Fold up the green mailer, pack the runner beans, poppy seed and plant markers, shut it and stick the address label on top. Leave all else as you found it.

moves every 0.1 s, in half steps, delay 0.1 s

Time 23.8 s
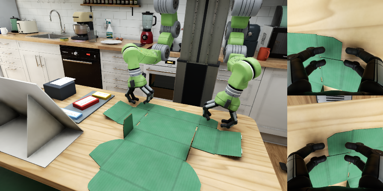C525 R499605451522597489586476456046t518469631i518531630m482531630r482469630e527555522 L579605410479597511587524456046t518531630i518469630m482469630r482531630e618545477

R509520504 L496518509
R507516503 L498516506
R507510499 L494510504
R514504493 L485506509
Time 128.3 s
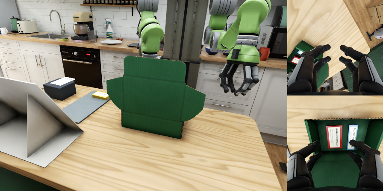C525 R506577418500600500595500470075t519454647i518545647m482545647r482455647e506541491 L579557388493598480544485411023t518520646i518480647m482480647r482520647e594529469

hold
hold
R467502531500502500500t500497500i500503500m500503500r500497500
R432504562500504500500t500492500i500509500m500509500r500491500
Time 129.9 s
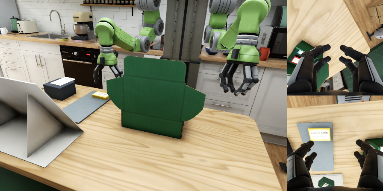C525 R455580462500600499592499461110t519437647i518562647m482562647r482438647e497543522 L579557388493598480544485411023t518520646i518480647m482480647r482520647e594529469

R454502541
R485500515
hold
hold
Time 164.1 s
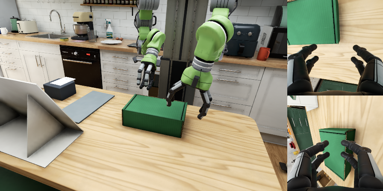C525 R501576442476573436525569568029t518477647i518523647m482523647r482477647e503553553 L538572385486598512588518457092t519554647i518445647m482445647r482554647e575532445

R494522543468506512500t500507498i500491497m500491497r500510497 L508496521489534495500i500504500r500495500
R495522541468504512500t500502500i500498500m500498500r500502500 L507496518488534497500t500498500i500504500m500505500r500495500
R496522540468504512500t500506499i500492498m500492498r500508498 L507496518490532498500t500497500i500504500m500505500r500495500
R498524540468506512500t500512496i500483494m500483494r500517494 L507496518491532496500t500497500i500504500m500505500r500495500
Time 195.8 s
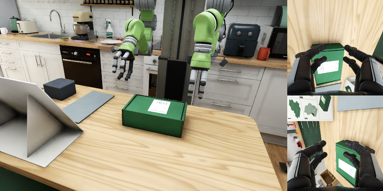C525 R476561436478571433522571567046t519469647i518531646m482531647r482469647e505554545 L550567402492597477470476408046t519531646i518469646m482469646r482531647e584541478

hold
hold
hold
hold
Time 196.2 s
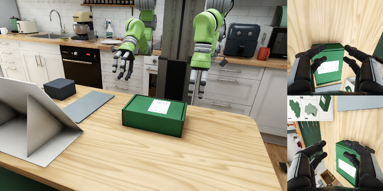C525 R476561437478571433522571567046t519469647i518531646m482531647r482469647e505553545 L550566402493597477470476408046t519531646i518469646m482469646r482531647e584541478

hold
hold
hold
hold
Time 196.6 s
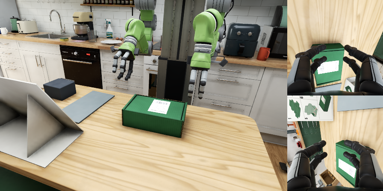C525 R476561436478571433522571567046t519469647i518531646m482531647r482469647e505553545 L550567402493597477470476408046t519531646i518469646m482469646r482531647e584541478

done
